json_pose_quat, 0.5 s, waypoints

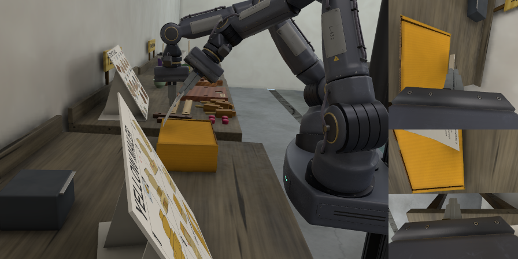R 555 -121 127, -7 3 -100, 98 20 -6, 0. L 493 7 196, 52 39 -76, 77 17 61, 0. Base. Camera 284 1014 394, 16 -94 -29, -98 -18 5
{"right": {"position": [0.555, -0.121, 0.127], "rotation": [0.037, -0.633, -0.774, 0.008], "gripper": 0.000}, "left": {"position": [0.493, 0.007, 0.196], "rotation": [0.101, 0.552, 0.760, 0.329], "gripper": 0.000}, "base": [0.000, 0.000, 0.000]}

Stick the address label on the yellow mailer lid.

{"right": {"position": [0.555, -0.120, 0.128], "rotation": [0.038, -0.637, -0.770, 0.007]}, "left": {"position": [0.485, -0.017, 0.196], "rotation": [0.101, 0.552, 0.760, 0.328]}, "base": [0.000, 0.000, 0.001]}
